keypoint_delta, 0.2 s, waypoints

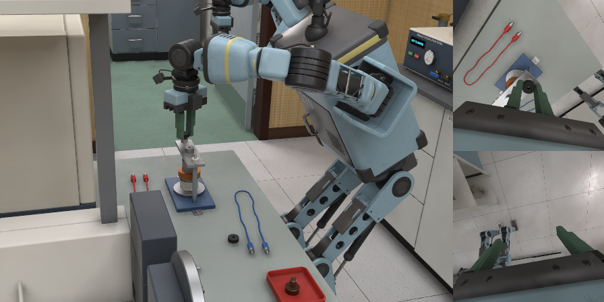R -5 501 2011, 0 100 0, -30 0 95, 110. L -86 563 1336, -1 100 -1, 68 1 73, 24. Base. Camera 716, 2 42 91, 100 -4 0

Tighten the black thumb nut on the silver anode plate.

R500500500 L500499500493500493507500507 B500500500
